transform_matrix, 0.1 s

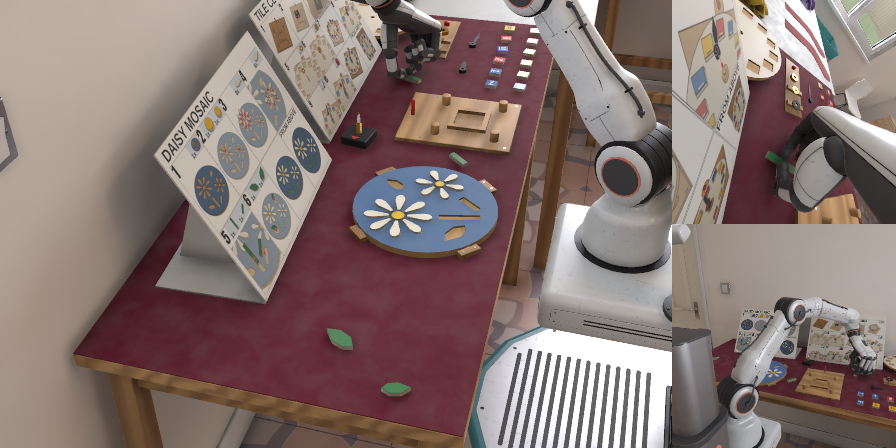R 563 -377 4, -13 21 -97, -44 -89 -14, 0, tips 24 50 155, 26 78 157, 9 62 102, -14 57 91, -30 56 81. Base. Camera 140 1365 969, 26 -75 -61, -95 -31 -3
matrix: 0.889 -0.441 -0.125 0.563 -0.411 -0.887 0.212 -0.377 -0.204 -0.137 -0.969 0.004; gripper: 0.000; thumb: 0.024 0.050 0.155; index: 0.026 0.078 0.157; middle: 0.009 0.062 0.102; ring: -0.014 0.057 0.091; little: -0.030 0.056 0.081
base: 0.000 0.000 0.000

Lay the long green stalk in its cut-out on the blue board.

matrix: 0.891 -0.437 -0.126 0.560 -0.406 -0.889 0.211 -0.374 -0.204 -0.136 -0.969 0.025; thumb: 0.025 0.053 0.154; index: 0.026 0.076 0.155; middle: 0.009 0.062 0.099; ring: -0.014 0.058 0.087; little: -0.030 0.057 0.080
